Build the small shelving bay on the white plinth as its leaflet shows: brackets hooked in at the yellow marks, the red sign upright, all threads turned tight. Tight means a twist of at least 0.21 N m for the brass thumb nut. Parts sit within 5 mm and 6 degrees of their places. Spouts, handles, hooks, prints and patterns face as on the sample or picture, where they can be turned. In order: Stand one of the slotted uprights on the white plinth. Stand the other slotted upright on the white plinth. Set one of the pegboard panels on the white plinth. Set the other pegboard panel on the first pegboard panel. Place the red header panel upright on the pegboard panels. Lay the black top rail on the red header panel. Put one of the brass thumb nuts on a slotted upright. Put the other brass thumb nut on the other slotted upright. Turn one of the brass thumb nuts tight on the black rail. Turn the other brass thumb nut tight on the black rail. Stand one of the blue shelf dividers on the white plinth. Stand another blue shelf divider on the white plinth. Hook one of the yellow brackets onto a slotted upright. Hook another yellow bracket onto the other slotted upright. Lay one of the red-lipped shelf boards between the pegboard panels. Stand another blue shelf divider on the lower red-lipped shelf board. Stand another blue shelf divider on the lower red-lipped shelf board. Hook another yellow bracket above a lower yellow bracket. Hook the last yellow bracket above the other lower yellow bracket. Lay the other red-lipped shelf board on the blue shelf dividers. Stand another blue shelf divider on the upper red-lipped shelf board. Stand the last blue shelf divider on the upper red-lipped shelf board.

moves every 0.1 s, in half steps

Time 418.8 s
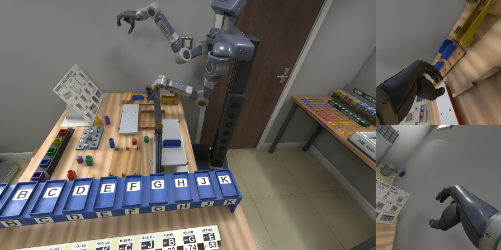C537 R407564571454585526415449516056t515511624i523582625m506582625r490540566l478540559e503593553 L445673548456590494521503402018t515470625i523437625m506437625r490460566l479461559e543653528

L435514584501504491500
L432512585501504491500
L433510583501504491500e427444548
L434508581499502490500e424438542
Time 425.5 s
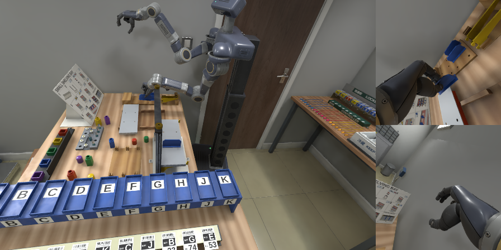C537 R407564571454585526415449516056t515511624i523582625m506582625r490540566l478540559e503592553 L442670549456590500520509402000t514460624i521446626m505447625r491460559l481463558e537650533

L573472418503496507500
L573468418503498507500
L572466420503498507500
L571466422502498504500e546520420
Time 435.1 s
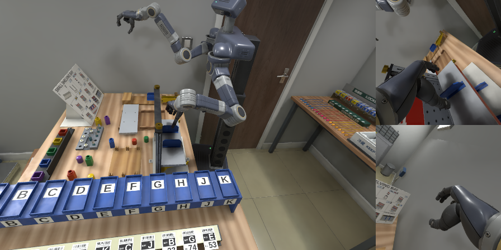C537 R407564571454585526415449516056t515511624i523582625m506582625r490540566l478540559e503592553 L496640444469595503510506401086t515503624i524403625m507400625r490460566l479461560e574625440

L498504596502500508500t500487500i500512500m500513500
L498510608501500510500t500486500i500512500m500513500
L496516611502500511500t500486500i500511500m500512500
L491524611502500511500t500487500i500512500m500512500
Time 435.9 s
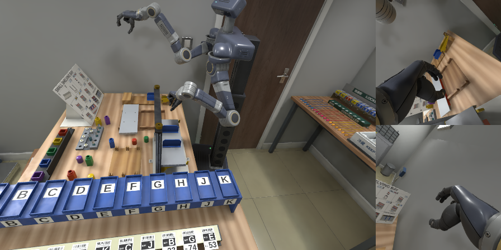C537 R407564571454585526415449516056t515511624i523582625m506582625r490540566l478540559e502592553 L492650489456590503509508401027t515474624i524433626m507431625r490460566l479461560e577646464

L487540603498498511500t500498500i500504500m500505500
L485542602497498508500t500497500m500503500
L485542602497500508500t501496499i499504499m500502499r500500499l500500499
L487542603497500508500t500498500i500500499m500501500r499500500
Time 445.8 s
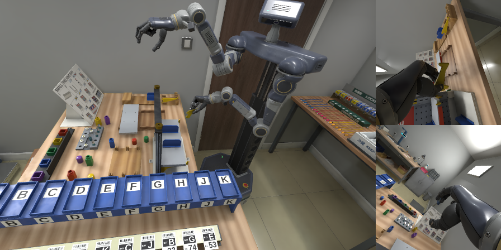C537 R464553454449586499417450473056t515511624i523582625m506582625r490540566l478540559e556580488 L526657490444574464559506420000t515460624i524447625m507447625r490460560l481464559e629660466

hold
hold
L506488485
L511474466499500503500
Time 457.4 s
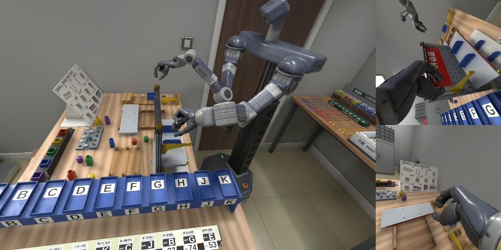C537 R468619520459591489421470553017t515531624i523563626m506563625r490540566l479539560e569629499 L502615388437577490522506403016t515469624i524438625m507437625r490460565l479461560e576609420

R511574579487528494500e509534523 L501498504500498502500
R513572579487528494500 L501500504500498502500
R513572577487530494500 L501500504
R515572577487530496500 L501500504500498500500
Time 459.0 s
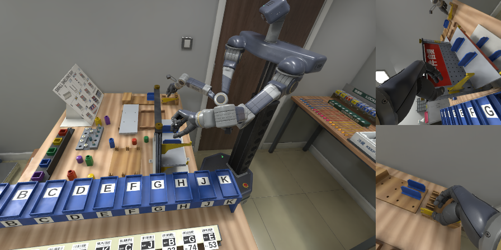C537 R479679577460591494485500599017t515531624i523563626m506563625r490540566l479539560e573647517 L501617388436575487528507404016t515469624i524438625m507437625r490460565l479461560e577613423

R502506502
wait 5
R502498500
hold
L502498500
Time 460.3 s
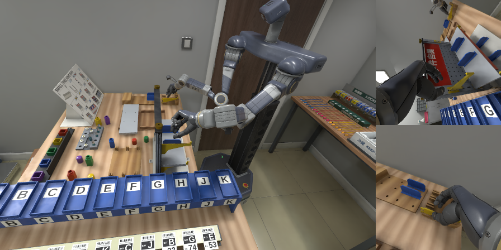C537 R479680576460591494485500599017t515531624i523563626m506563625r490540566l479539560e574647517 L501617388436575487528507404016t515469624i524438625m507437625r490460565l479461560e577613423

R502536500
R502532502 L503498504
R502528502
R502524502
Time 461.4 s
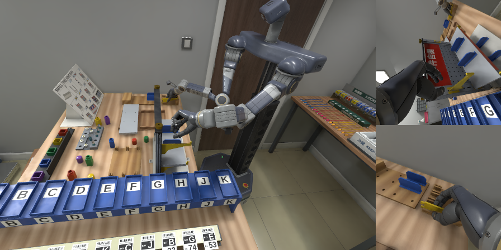C537 R479690576459591493484500599017t515531624i523563626m506563625r490540566l479539560e576649520 L501617388436575487528507404016t515469624i524438625m507437625r490460565l479461560e577613423

hold
Ri500494500m500495500
Rt500505500i500493500m500494500
Rt500504500i500494500m500495500
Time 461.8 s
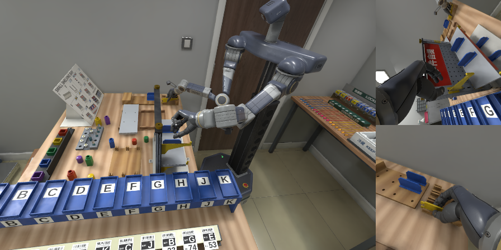C537 R479690576459591493484500599004t515537624i523556626m506557626r490540566l479539560e576649520 L501617388436575487528507404016t515469624i524438625m507437625r490460565l479461560e577613423

Rt500505500i500494499m500494500
Rt501506498m500497498
Rt502516493i498491496m499493495r500500498l500500498
Rt503526488i496487494m499489493r500500497
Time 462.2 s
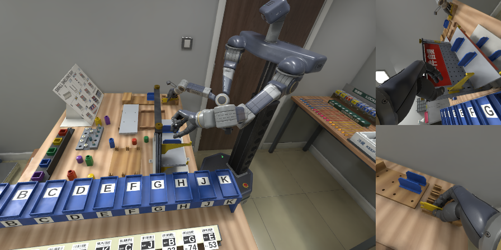C537 R479690576459591493484500599000t515539625i524553626m507554625r490540566l479539559e576649520 L501617388436575487528507404016t515469624i524438625m507437625r490460565l479461560e577613423

Rt503528486i496486493m499488493l501500497
Rt503527487i496485493r500500497
Rm498488494r500500497l501501498
Rl500500498
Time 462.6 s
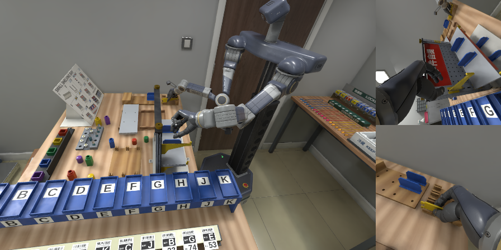C537 R479690576459591493484500599000t515540624i521553626m508553625r490540562l479540556e576649520 L501617388436575487528507404016t515469624i524438625m507437625r490460565l479461560e577613423

Rl502498501
Rt504526488l502498501
hold
Rl501498502
hold
Rl501498502
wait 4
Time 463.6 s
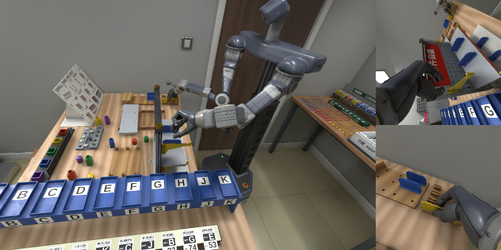C537 R479690576459591493484500599000t515540624i521553626m507553625r490540561l481536558e576649520 L501617388436575487528507404016t515469624i524438625m507437625r490460565l479461560e577613423

R502484500
R502468500
R500448502
R501434496
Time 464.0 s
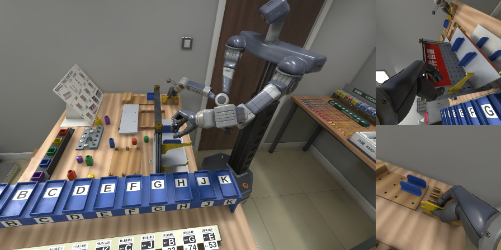C537 R479683576459591493484500599000t515540624i520553626m507553625r490540561l481536558e575648519 L501617388436575487528507404016t515469624i524438625m507437625r490460565l479461560e577613423

R506432469
R510438440
R512448415e522474458
R515456405e531474459
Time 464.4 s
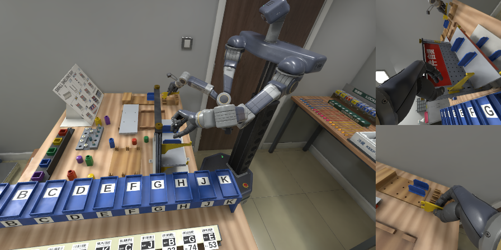C537 R481670564459591493484500599000t515540624i520553626m507553625r490540561l481536558e577643512 L501617388436575487528507404016t515469624i524438625m507437625r490460565l479461560e577613423

R514460401e531474465
R514462401e528474468
R514462401e524474468
R512460401e520472471
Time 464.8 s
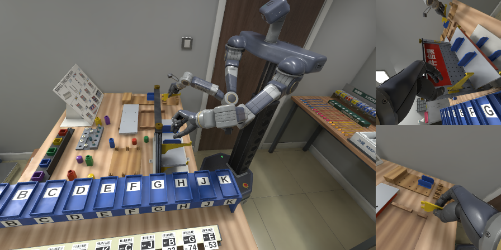C537 R484661542459591494485500599000t515540624i520553626m507553625r490540561l481536558e584638505 L501617388436575487528507404016t515469624i524438625m507437625r490460565l479461560e577613423

R512460401e516470471
R512460401500500502500e514468472
R514460401
R514458401
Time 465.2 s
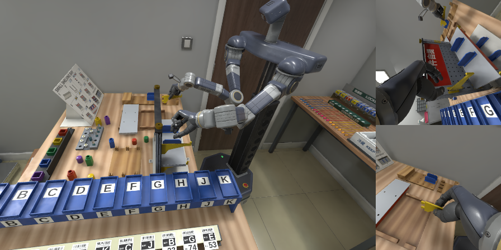C537 R486653520458591494485499599000t515540624i520553626m507553625r490540561l481536558e587631499 L501617388436575487528507404016t515469624i524438625m507437625r490460565l479461560e577613423

R515456405500498500500
R517456405e502460473
R519458404e502456471
R519458404500500502500e496458474
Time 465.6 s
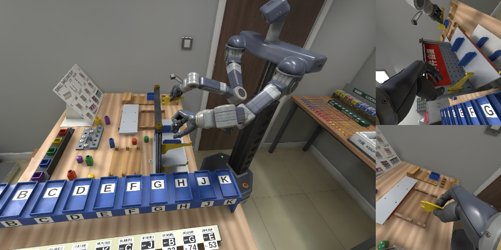C537 R490643498458591494484499599000t515540624i520553626m507553625r490540561l481536558e588623493 L501617388436575487528507404016t515469624i524438625m507437625r490460565l479461560e577613423

R519456404e490456475
R519456406e486450476
R518460411e482448476
R514462415500498500500e477450479
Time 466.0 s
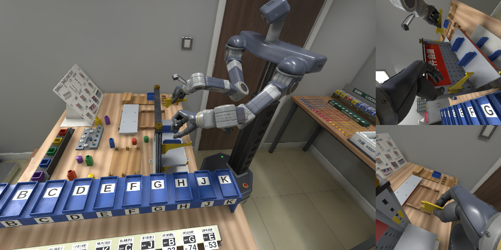C537 R494634477457590495484498599000t515540624i520553626m507553625r490540561l481536558e586613488 L501617388436575487528507404016t515469624i524438625m507437625r490460565l479461560e577613423

R507472432e474458486
R496484454
R484498476
R480504491
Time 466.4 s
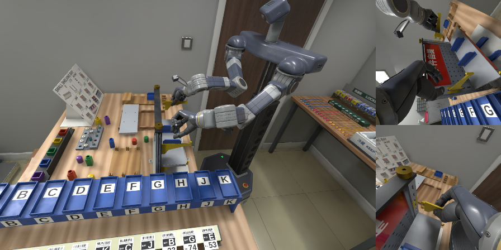C537 R493630465457590495484498599000t515540624i520553626m507553625r490540561l481536558e581606486 L501617388436575487528507404016t515469624i524438625m507437625r490460565l479461560e577613423

R486504500
hold
hold
hold
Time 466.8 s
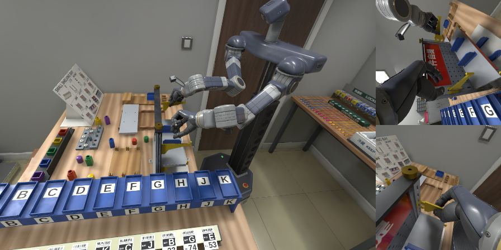C537 R491631465457590495484498599000t515540624i520553626m507553625r490540561l481536558e579605486 L501617388436575487528507404016t515469624i524438625m507437625r490460565l479461560e577613423

hold
hold
hold
R501500506
hold
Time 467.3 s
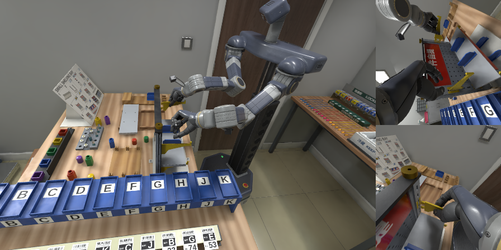C537 R491631465457590495483498599000t515540624i520553626m507553625r490540561l481536558e579606486 L501617388436575487528507404016t515469624i524438625m507437625r490460565l479461560e577613423

R503498504
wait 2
R496500503502500500500
R492500503504500501500
R490498503504500501500
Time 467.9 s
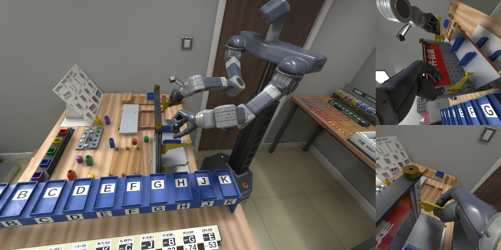C537 R490631465457590496484496599000t515540624i520553626m507553625r490540561l481536558e578605486 L501617388436575487528507404016t515469624i524438625m507437625r490460565l479461560e577613423

R490498503
R490498501
R490498501
R488498502
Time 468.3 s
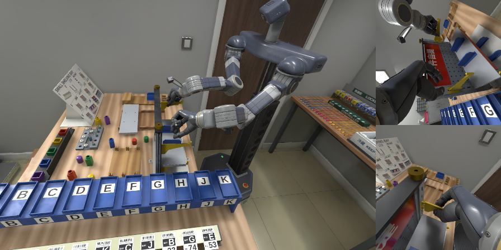C537 R488631465457590497483495599000t515540624i520553626m507553625r490540561l481536558e575605486 L501617388436575487528507404016t515469624i524438625m507437625r490460565l479461560e577613423

R488498502500500500500
hold
hold
hold
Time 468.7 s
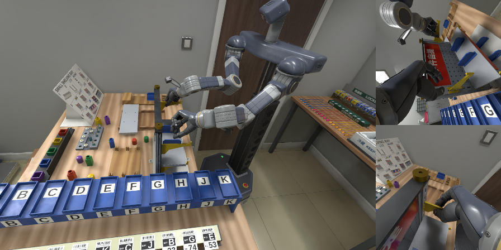C537 R486631464457590497483495599000t515540624i520553626m507553625r490540561l481536558e573604486 L501617388436575487528507404016t515469624i524438625m507437625r490460565l479461560e577613423

hold
hold
R494500503
R490500501
R492504503
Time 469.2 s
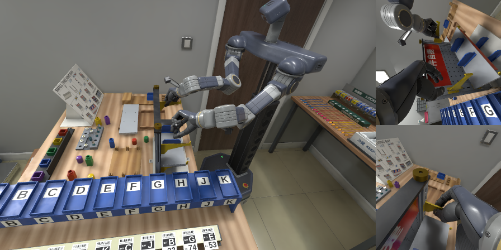C537 R485632464457590497484495599000t515540624i520553626m507553625r490540561l481536558e572603486 L502617388436575487528507404016t515469624i524438625m507437625r490460565l479461560e577613423

R499510504
R503514504
R507512505
R505506505
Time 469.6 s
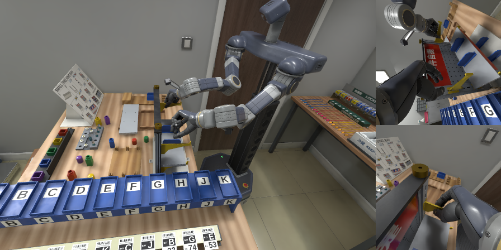C537 R485634464457590497483495599000t515540624i520553625m507553625r490540561l481536558e573605486 L501617388436575487528507404016t515469624i524438625m507437625r490460565l479461560e577613423

R503504504
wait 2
Rt502514495i500492497m499494497l500499501
Rt500501500i500499500m500499500l500501500
Rt500499500i500502500m500501500l500501500
Rt500498500i499503500m500503500
Rt500497500i499504500m500504500l501500500
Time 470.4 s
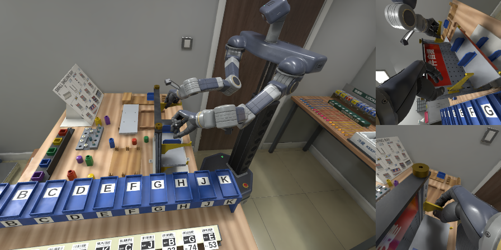C537 R485634464457590497483495599003t515538624i521555626m507555625r490540561l480536558e573605486 L501617388436575487528507404016t515469624i524438625m507437625r490460565l479461560e577613423

Rt500493500i500508500m500508500r500500501l500500501
Ri501507500m500507500r500500502l500501500
Ri502504500r500501503
Ri503501500r500500503l500501500
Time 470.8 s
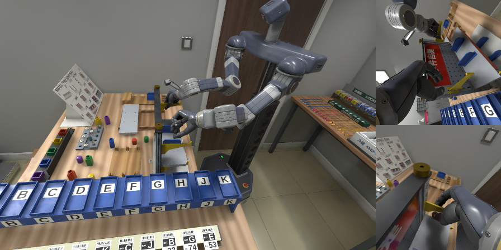C537 R485634464457590497483495599016t514531624i521563626m507563625r491541562l480537559e573605486 L501617388436575487528507404016t515469624i524438625m507437625r490460565l479461560e577613423

Rl500501500
Rr499500503l500501500
Rr499500503l500501500
R505494505r499500503
R513482506r500500503l500501501
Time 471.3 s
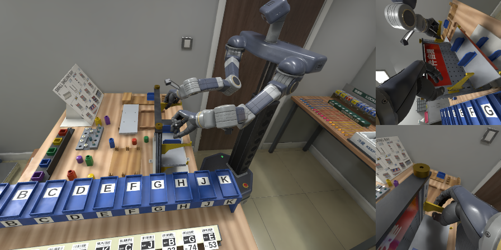C537 R486634464457590497484495599017t515531624i523562626m507563625r490540566l479538559e573605486 L501617388436575487528507404016t515469624i524438625m507437625r490460565l479461560e577613423

R521466505r500500501e515488494
R525454507e517482492
R525456509r500500499e517484494
R521464507
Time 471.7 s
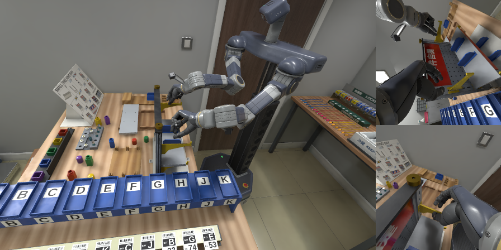C537 R490626465457590497483495599017t515531624i523562626m507563625r490541567l479539560e578603485 L502617388436575487528507404016t515469624i524438625m507437625r490460565l479461560e577613423

R515476504
hold
R501498504
hold
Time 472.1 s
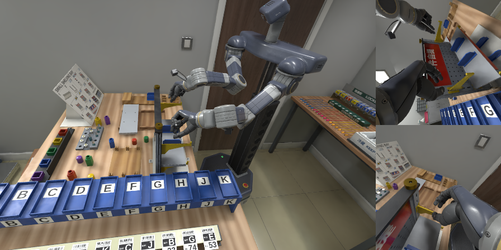C537 R492623465457590497483495599017t515531624i523562626m507563625r490540566l479539560e579602485 L501617388436575487528507404016t515469624i524438625m507437625r490460565l479461560e577613423

hold
Rt500492500i500509500m500508500
Rt500483500i500517500m500517500
Rt500476500i500522500m499522500
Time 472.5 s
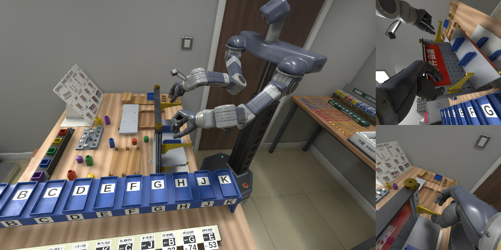C537 R492623465457590497483495599039t515520625i524574626m507574625r490540566l479539560e579602485 L501617388436575487528507404016t515469624i524438625m507437625r490460565l479461560e577613423

Rt500473500i500526500m499525501
Rt501476500i500524500m500527500
Rt501483499i500517499m500521500
Rt500489498i500509498
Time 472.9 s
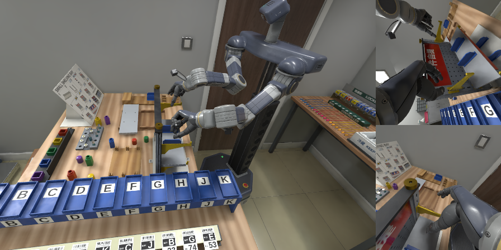C537 R492623465457590497483495599096t515492624i524601626m506604626r490540566l479539560e579602485 L501617388436575487528507404016t515469624i524438625m507437625r490460565l479461560e577613423

Ri500505498
Ri500505498
hold
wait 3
R498488512t500511502i500496500m500493500 L510480511500492498500t500508500i500492500m499493500e492500511
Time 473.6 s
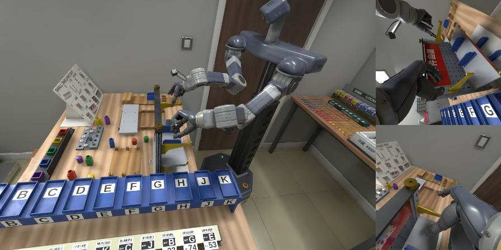C537 R492623465457590497483495599096t515488623i523601626m506606626r490540566l479539560e579602485 L501617388436575487528507404016t515469624i524438625m507437625r490460565l479461560e577613423

R491476521t500516502i500491500m500488500 L515458522500484498500t500516500i500484500m499484500
R486466532t500515501 L515434534501476496500t500523500i500477500m500478500
R484464543t500510499i501496498m500489499 L514418540501470492500t500526500i500474500m500475501
R486474546t500508500i501494499m500489500 L504408542501466492500t500524500i500478500m500477500
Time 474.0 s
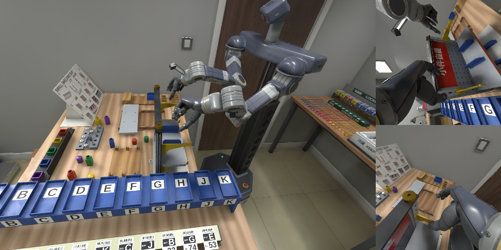C537 R489617471457590497483495598073t515505625i523592626m506594625r490540566l479539560e578601484 L505605393442578477544507411061t515491625i524415625m506415625r490460565l479461560e573613428

R490488544t500506500i500491500m500489500 L494406541501464492500
R496504541t500506500i500499500m500499500r500500499 L481406537501464492500i500493500
R499518538t501515499i499496500m500497500r500500497l500501498e511520505 L474412532501466492500
R500520530t500499500i500501500m500499500r500499500l500501500e513516504 L475430526501474494500
